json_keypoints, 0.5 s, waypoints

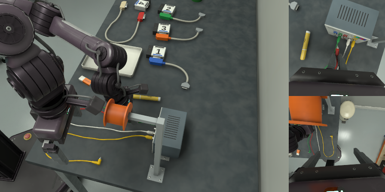R 531 -194 288, 0 0 -100, 0 -100 0, 110. L 648 -13 67, 33 2 -94, 7 -100 0, 10. Camera 728 -430 787, -6 58 -81, 100 9 -1
{"right": {"points": [531.5, -193.8, 408.4, 531.3, -128.7, 288.4, 531.5, -258.7, 288.3]}, "left": {"points": [607.9, -15.7, 180.0, 649.1, -27.7, 66.9, 647.0, 1.8, 66.9]}}

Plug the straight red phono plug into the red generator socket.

{"right": {"points": [531.4, -193.5, 408.4, 531.4, -128.6, 288.4, 531.5, -258.6, 288.4]}, "left": {"points": [610.6, -11.1, 179.1, 651.0, -28.2, 66.9, 654.1, -8.5, 66.8]}}
